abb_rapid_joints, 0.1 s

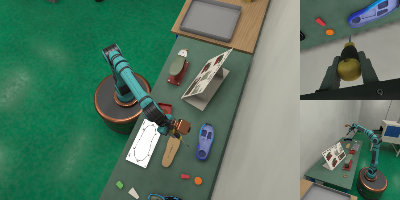R joints 42 4 79 19 66 -33, 662 -445 336, 57 -11 -81, 20 98 1, 31. Base. Camera 750 -811 1588, -21 38 -90, 95 31 -9
MoveAbsJ [41.6,4.5,78.5,18.8,66.5,-32.5], vmax, fine, tool0;
g_MoveTo 31.1;
Set_base [0.0,0.0,0.0];

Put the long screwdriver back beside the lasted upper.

MoveAbsJ [45.4,9.1,77.2,22.6,64.8,-40.1], vmax, fine, tool0;
g_MoveTo 21.5;
